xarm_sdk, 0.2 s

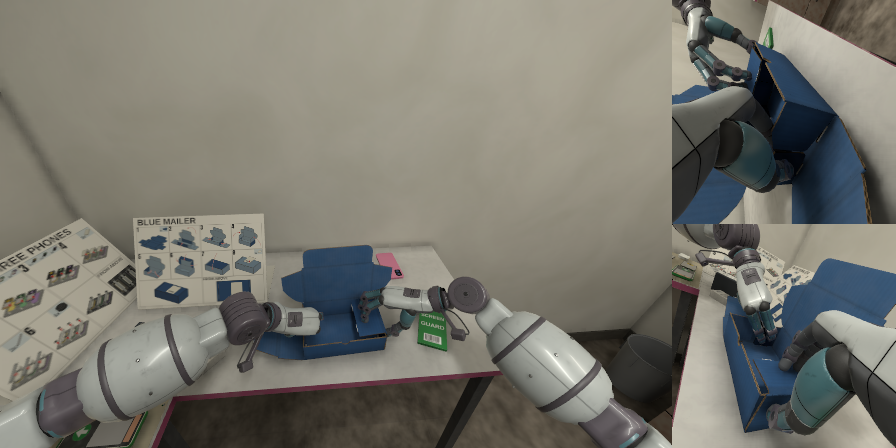R 651 -124 71, 7 41 -91, 41 82 40, 56, tips 21 23 153, 30 93 154, 6 106 154. L 679 84 36, 61 3 -79, -6 100 -1, 0, tips 20 -49 152, 28 -67 154, 6 -65 153. Base. Head -1 31. Camera 188 -1 675, 86 -1 -52, -1 -100 0
right.set_servo_cartesian([650.9, -124.3, 70.7, 156.1, -6.5, 156.2])
right.set_gripper_position(403)
right.move_thumb(21.3, 22.8, 152.7)
right.move_index(29.8, 93.0, 153.7)
right.move_middle(5.9, 106.0, 153.9)
left.set_servo_cartesian([679.1, 83.9, 36.2, -179.1, 37.9, -175.9])
left.set_gripper_position(0)
left.move_thumb(20.2, -49.3, 152.3)
left.move_index(28.0, -67.3, 154.2)
left.move_middle(5.7, -65.4, 153.5)
base.move(0.0, 0.0, 0.0)
head.move(-0.7, 31.1)

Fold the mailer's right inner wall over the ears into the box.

right.set_servo_cartesian([659.5, -121.8, 67.6, 154.0, -5.6, 163.9])
right.set_gripper_position(131)
right.move_thumb(23.8, 48.7, 147.3)
right.move_index(29.8, 77.0, 151.2)
right.move_middle(5.9, 94.5, 152.9)
left.set_servo_cartesian([679.7, 85.0, 24.1, -179.6, 37.1, -176.4])
left.set_gripper_position(1)
left.move_thumb(24.3, -72.4, 143.3)
left.move_index(28.7, -51.0, 147.4)
left.move_middle(6.3, -58.9, 150.4)
base.move(0.0, -0.2, 0.0)
